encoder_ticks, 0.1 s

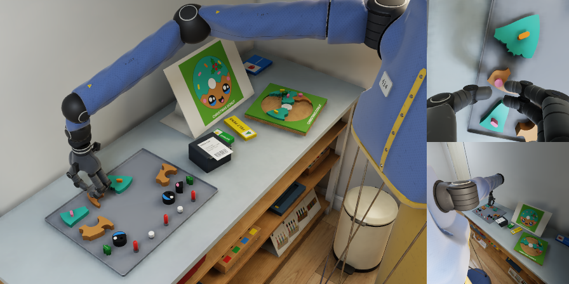R joints 85 27 -117 53 -63 14 -20, 970 -367 46, 0 1 -100, -76 64 0, 20, tips 0 -22 159, 15 20 160, -15 20 160. Torso joints 857. Camera 851 949 1276, -18 -76 -63, -98 22 1
3019,2359,714,2647,1329,2205,1818,20,0,-22,159,15,20,160,-15,20,160,857

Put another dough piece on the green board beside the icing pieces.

3014,2357,715,2642,1331,2205,1821,20,0,-22,159,15,20,160,-15,21,160,857
